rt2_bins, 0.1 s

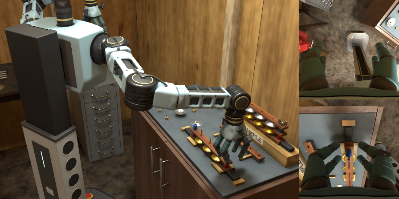R 123 -678 105, 0 0 -100, -86 50 0, 40, tips 19 -28 131, 19 28 132, -19 28 131, -19 -28 131. L 362 171 332, 0 0 -100, 0 -100 0, 112, tips 19 66 131, 19 -66 131, -19 -66 131, -19 66 131. Base. Camera -776 -1010 831, 70 53 -48, 59 -81 -2

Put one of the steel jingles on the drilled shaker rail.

0 136 140 135 128 128 128 164 128 128 128 128 128 128 128 128 128 128 128 128 128 128 128 128 128 128 0 128 128 128 128 128 128 128 128 128 128 128 128 128 128 128
